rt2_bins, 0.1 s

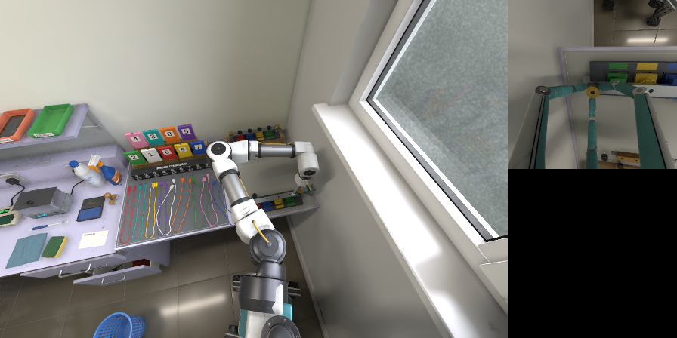R -118 -578 71, -9 -11 -99, 97 -21 -7, 28, tips 0 -19 199, 17 11 199, -18 10 199. Base. Head -84 56. Camera 80 -82 997, 6 -55 -83, -99 -11 0

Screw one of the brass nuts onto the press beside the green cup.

0 128 128 128 128 128 128 206 128 128 128 128 128 128 128 128 128 128 128 128 128 128
